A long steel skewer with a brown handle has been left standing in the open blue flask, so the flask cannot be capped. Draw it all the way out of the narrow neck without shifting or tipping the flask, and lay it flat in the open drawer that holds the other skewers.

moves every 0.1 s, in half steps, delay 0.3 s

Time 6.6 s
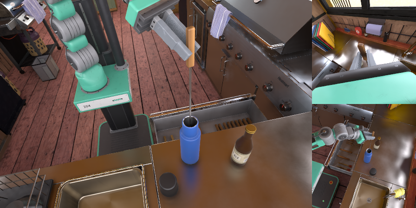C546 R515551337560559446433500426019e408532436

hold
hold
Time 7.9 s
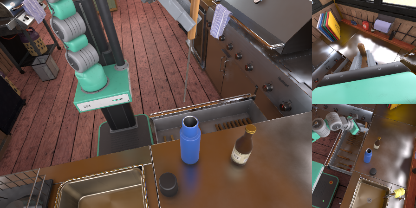C546 R520549360560568457447493415019e406531440

R539600582485468512500
R537600579483468510500
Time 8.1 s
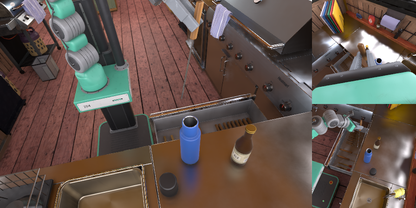C546 R524557370560570462458487410019e404531442

R534600575481468508500
R534604573479468508500
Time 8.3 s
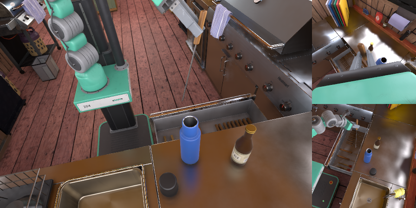C546 R528566379561571465469481407019e403531443

R534606571481468508500
R532606573481468510500
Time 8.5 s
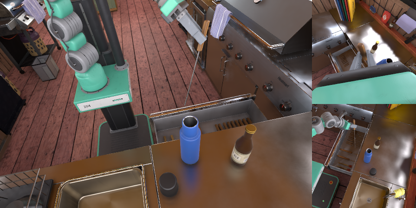C546 R532577387562571467481474405019e403531443

R532606573479468510500
R532606573479470508500
